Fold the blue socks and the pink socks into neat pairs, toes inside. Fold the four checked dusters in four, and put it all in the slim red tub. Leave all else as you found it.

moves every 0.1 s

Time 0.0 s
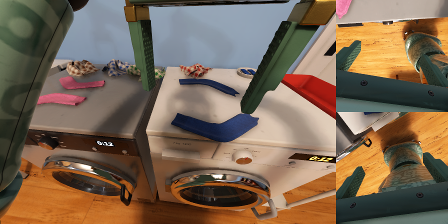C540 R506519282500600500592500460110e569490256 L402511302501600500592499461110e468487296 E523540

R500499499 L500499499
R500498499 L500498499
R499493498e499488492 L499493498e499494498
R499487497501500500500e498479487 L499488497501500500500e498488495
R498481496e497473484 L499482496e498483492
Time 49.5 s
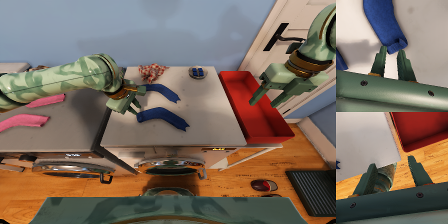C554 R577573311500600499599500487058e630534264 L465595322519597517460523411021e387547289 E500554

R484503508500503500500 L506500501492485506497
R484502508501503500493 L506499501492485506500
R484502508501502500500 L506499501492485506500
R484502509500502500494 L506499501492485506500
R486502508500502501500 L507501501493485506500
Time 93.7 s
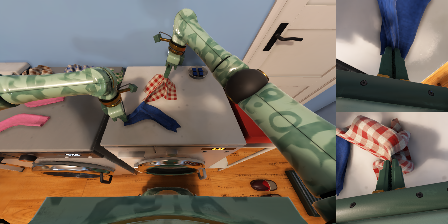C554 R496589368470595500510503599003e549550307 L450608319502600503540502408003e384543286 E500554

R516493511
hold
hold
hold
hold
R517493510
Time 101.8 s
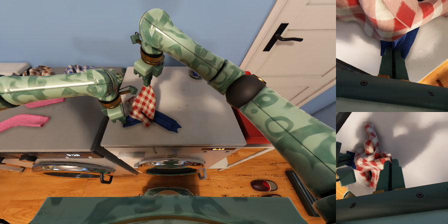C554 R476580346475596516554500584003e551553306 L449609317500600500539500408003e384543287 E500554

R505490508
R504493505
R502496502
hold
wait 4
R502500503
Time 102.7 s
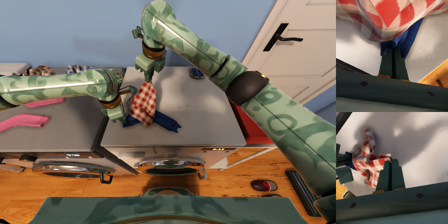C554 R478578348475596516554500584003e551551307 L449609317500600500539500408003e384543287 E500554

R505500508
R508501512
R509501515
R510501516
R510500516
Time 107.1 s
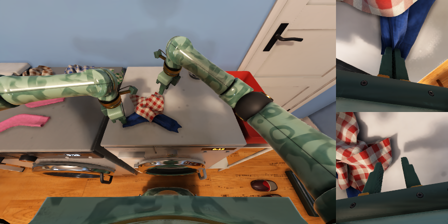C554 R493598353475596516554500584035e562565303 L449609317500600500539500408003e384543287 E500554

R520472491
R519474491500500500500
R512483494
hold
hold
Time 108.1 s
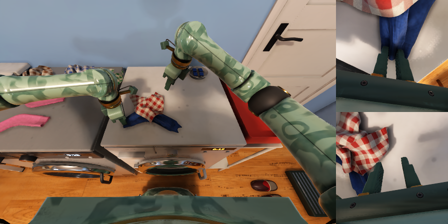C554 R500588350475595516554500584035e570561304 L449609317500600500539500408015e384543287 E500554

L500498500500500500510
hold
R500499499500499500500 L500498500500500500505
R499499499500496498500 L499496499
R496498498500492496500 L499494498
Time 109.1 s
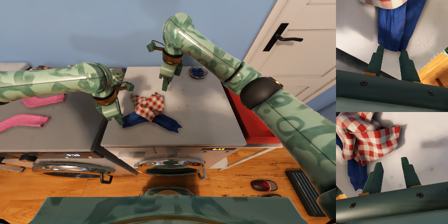C554 R496587348484598507526498596035e562555306 L447603316500600500539500408030e382540285 E500554

R491498495499483492500 L497490496
R491497495499483492500 L497490496
R492497495499483493500e479493501 L497490497
R492497495499483493500 L497491497
R491499495499483494500 L497492496500498500503
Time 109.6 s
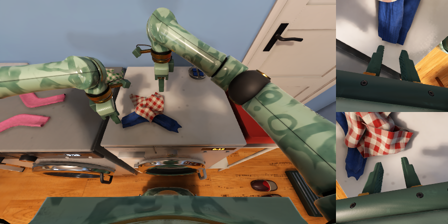C554 R491586345498600500491499600035e551551307 L445598314500600500540500408030e380537283 E500554

R490500495499482496500 L496492495500494500500
R490502494500482498497 L496494495500490500500
R490502494501482500500 L496495494500488500500
R489503493501481500500 L496495494500487500503
R490503493500481500500 L495494494500487500500
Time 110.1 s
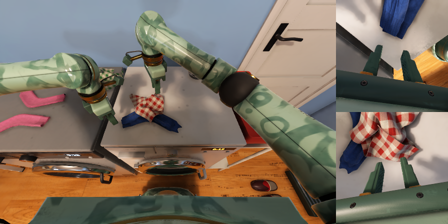C554 R485587342500600500458500591032e545551306 L443595311500600500557500418036e378534280 E500554

R490503493500481500500e493501499 L495495494500488501500
R490502494500482500500e494500499 L495495494500488501500
R490502494500482500497e492502498 L495495494499488500504
R489503494500481501500e493501498 L495494494499488500500
R489503494501481501500e494499499 L496495493500488500500
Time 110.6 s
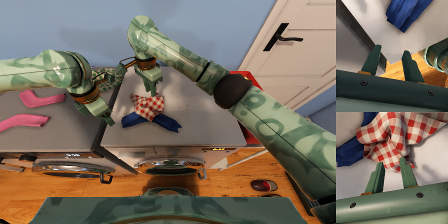C554 R480588339500600499429500571029e541552305 L440592308500600500574500433040e376532277 E500554

R490502493501482500500 L496495494500488500500
R490502493500482500497 L495495494500488500504
R489503494500481500500 L495494494500488500500
R490504494500482500500e492502497 L496495494500488500500
R493511495500488500500e497502498 L497496496500491500500
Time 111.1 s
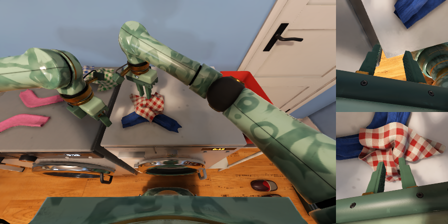C554 R474591336500600500410501544026e536553303 L438590305500600500587500450044e373530274 E500554

R497517497500494500500
R499516499
R500512500 L500500499
hold
hold
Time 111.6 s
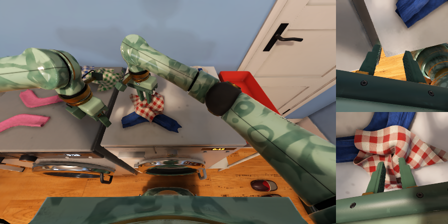C554 R474597336500600499409501541026e536556302 L438590305500600500588500452044e373530273 E500554

hold
L500499500500499500500
hold
hold
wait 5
R500506498
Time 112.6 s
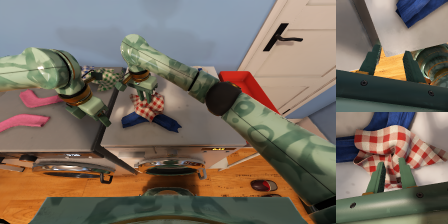C554 R474597336500600500409500541026e536556303 L437590305500600500588500453044e373530273 E500554

R499513497
R498516497
R498515497
R499509498
R500503499
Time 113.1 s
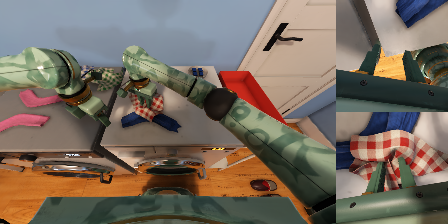C554 R473604335500600499409501541026e536560301 L438590305500600500588500453044e373530273 E500554

hold
R500499500500500500490
R500499500500500500490
hold
hold
R500500499500500500492
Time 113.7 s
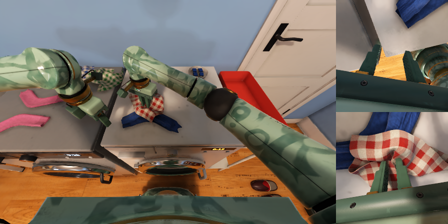C554 R473604335500600499409501541016e536560301 L437590305500600500588500453044e373530273 E500554

R500499499500500500492
hold
R500499500501500500504
R501500500501500500495
R501500499
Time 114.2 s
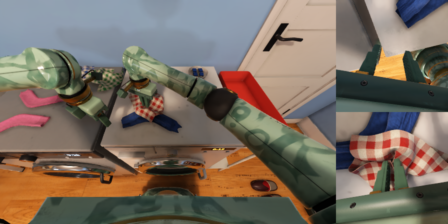C554 R473604335500600500409500541002e536560301 L438590305500600500588500453044e373530273 E500554

hold
hold
hold
R500499500
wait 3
R503493500500504500500
R506485500500508500500
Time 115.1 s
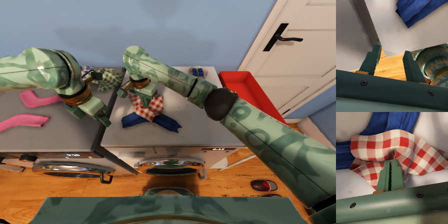C554 R473603335500600500410500543002e536560301 L438590305500600500588500453044e373530273 E500554

R510477501499512500500
R513473502499515500500
R514478502500517500500
R514484503500519500500
R514489503499519500500
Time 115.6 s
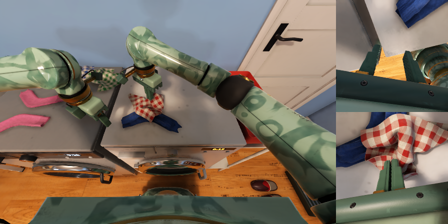C554 R480592336500600500425500567002e544552305 L437590305500600500588500453044e373530273 E500554

R514491503499518500500
R514492503500518500500
R514491503500519500500
R515491502499519500500
R514491502499518500500
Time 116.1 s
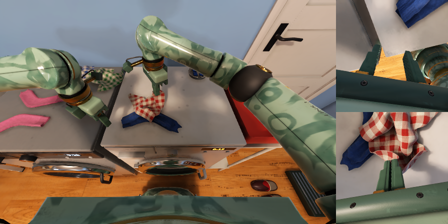C554 R486588338500600500449500586002e552547308 L437590305500600500588500453044e373530273 E500554

R514492503500519500500
R514491503500519499500e512492502
R514491503499518499500
R515492503500518500500
R515497502500519500500
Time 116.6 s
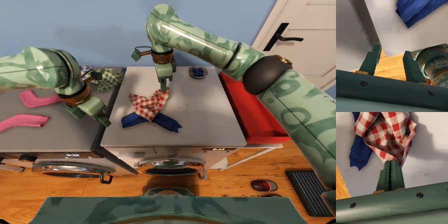C554 R495583340500600500485500599002e559542308 L438589305500600500588500453044e373529273 E500554

R517502502500519500500
R516504502499519500500
R516504502499518500500
R516504502500518500500
R516504502500519500500
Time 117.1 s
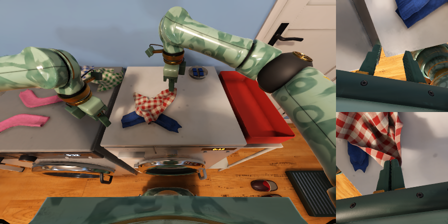C554 R503585341500600500519500598002e567540308 L437589305500600500588500453044e373529273 E500554

R517504502500519500500
R516504502500518500500
R514504502500516499500
R512503501500514500500
R509501500500510500500
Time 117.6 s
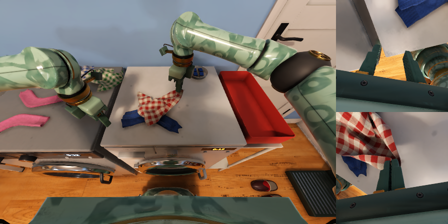C554 R511587342500600500548500588002e574539307 L438589305500600500588500453044e373529273 E500554

R506501500499507500500e503503499
hold
R501500500500501500500
hold
hold
hold
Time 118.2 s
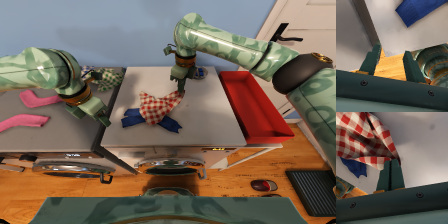C554 R513588343500600500554500584002e576540307 L437590305500600500588500453044e373530273 E500554

hold
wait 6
L509501500500498500500
L519502501500496500503
L529502502499493501500
L534502502499491501500
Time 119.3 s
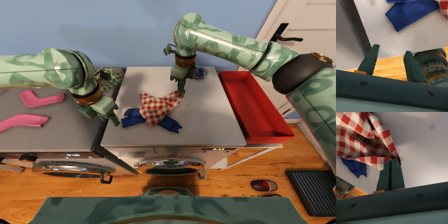C554 R513588343500600500554500584002e575540307 L446591306499600499591500459047e378528279 E500554

L537502502500490500500
L538503503501490499503
L537504503500490499500
L537505504500491500500
L535509506500491500500
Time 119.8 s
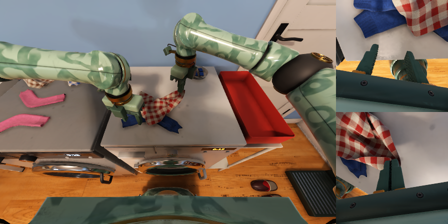C554 R513588343500600500554500584002e575540307 L466593308499600500597501476050e395526295 E500554

L533514509500490500500
L530518510500490499500
L526520509501491499500
L516522505
L506524501
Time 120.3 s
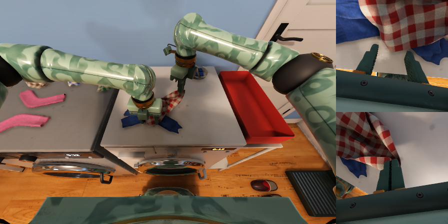C554 R513588343500600500554500584002e575540307 L479604312500600500600500490050e409531303 E500554

L500520500
L499514499
L500507499
hold
hold
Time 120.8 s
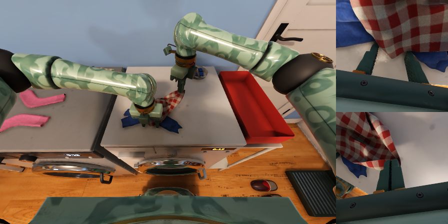C554 R513588343500600500554500584002e575540307 L479609312500600500599500490050e410535303 E500554

L499499500
hold
hold
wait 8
L500497499
L500495499500499500487
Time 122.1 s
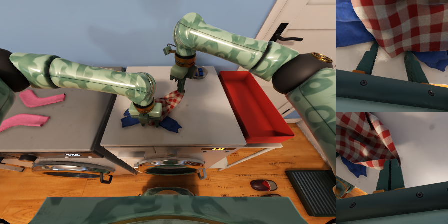C554 R513588343500600500554500584002e575540307 L478608312500600500600500490050e409535303 E500554

L500496500
L500498500500500500500
hold
hold
L500499499500500500490
L500499499500500500490
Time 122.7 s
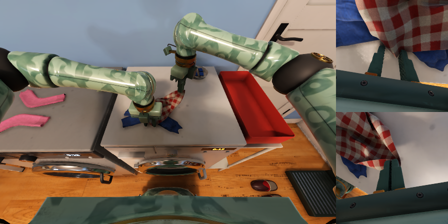C554 R513588343500600500554500584002e575540307 L478607312500600500600500490027e409534303 E500554

L500499500500500500485
hold
hold
hold
L500500499500500500494
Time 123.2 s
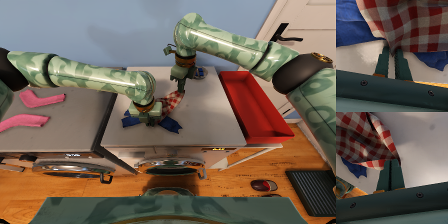C554 R513588343500600500554500584002e575540307 L478607312500600500600500490012e409534303 E500554

L500499499500500500494
L500499499500500500495
hold
hold
hold
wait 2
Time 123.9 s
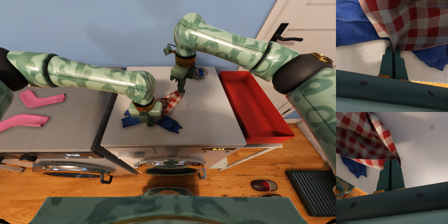C554 R513588343500600500554500584002e575540307 L478607312500600500600500490002e409534303 E500554

R501497499 L499492501
R501494499 L497484502
R502491499 L494476504
R502490499 L493471505
R501489499500502500500 L492468507
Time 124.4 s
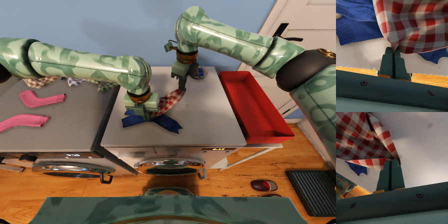C554 R514584343500600500554500584002e576538307 L476598314500600500600500490002e407528302 E500554

R500487499500503500500 L491469508
R499485500500506500500 L489471510
R497484499500508500500 L487471512
R496483499500509500500 L486472513
R496483499500510500500 L486473514
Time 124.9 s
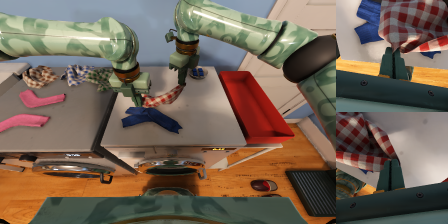C554 R512576343500600500564500577002e575532307 L469581320500600500600500491002e402519298 E500554

R496483499500510500500 L487472514
R496483500500510500500 L486472514
R496483499500510500500 L486473513
R495483499500510500500 L486474514
R494485501500513500500 L484478517e496496496
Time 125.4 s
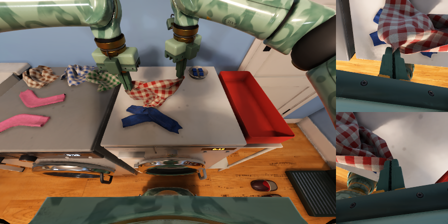C554 R510567343500600500578500563002e573523307 L462567328500600500600500491002e399512294 E500554

R493486503499516500500 L482482521
R492486503499517500500 L481485523
R492486503500517500500 L481485523
R494488503501516500500 L483487520
R496490503500513499500 L486489516
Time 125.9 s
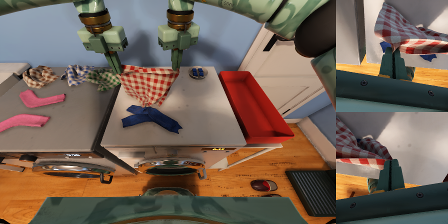C554 R506561345499600500593501537002e567516306 L453559339501600499600499490002e398511293 E500554

R498492502500509499500 L488492512501500501500
R500495501500506499500 L490495508
L493497504
hold
hold
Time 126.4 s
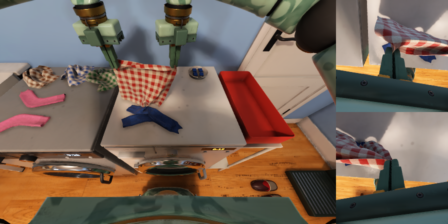C554 R504559345498600500596502530002e565514305 L451557342502600500599498490002e398511293 E500554

hold
hold
hold
hold
hold
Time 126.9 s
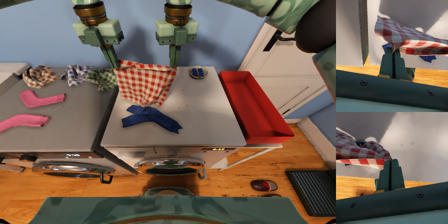C554 R504559345498600500596502530002e565514305 L451557342502600500599498490002e398511293 E500554

hold
hold
hold
hold
hold
